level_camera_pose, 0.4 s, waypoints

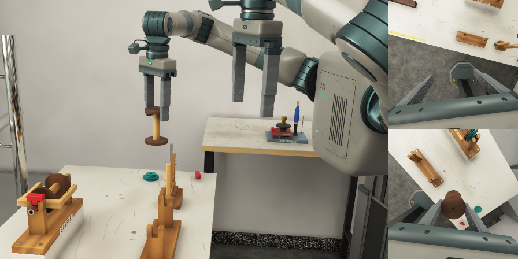R -103 303 1208, 0 100 0, -62 0 78, 68. L 122 183 845, 0 100 0, -30 0 95, 128. Base. Camera 1461, 1 28 96, 100 -3 0
R474576552500600500438500578068 L530546461500600500470500595128 B500500500

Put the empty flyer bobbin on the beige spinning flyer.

R485577561500600499438500578058
